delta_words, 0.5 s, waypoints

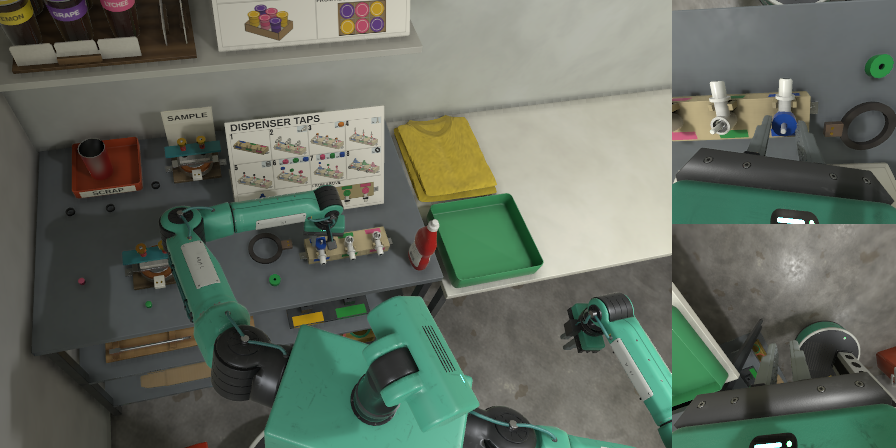R 726 1285 473, -1 100 0, 2 0 -100, 17. L 93 1381 786, 0 100 0, -100 0 -1, 34. Base. Camera 1453, 8 85 52, 100 -10 0

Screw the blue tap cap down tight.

R right 0 tipaway 0 L right 0 cw 3 close 5 B500500500
